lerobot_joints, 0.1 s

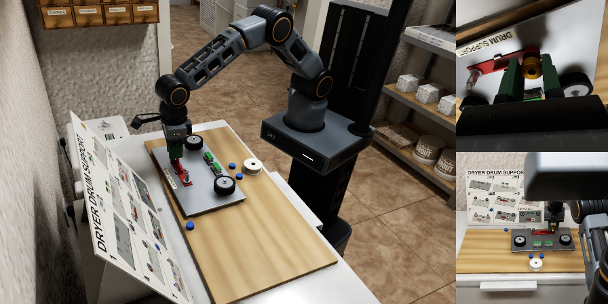R joints 7 40 78 0 61 -162, 598 -62 69, 0 0 -100, -42 -91 0, 26. Torso joints 458. Camera 1056 629 657, -57 -58 -58, -74 67 6
{"j1.pos": 6.7, "j2.pos": 40.3, "j3.pos": 78.4, "j4.pos": 0.1, "j5.pos": 61.4, "j6.pos": -162.1, "grip.pos": 28, "t1.pos": 458.2}

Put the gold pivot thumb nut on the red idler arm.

{"j1.pos": 6.7, "j2.pos": 40.8, "j3.pos": 78.5, "j4.pos": 0.1, "j5.pos": 60.8, "j6.pos": -162.1, "grip.pos": 17, "t1.pos": 458.3}
